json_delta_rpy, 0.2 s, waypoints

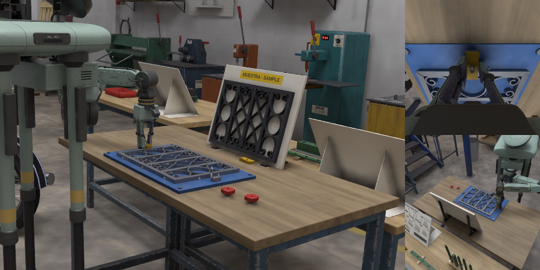R 514 -38 886, 0 0 -100, 97 -25 0, 24. Base. Camera -885 -1420 1359, 77 60 -22, 63 -78 4

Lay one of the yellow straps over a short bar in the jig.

{"arm": {"position": {"x": 0.0, "y": 0.0, "z": 0.9}, "rotation": {"roll": 0.4, "pitch": -0.1, "yaw": -0.1}, "grip": 0.32}, "base": {"forward": 0.2, "left": 0.4, "turn_left": 0.0}}
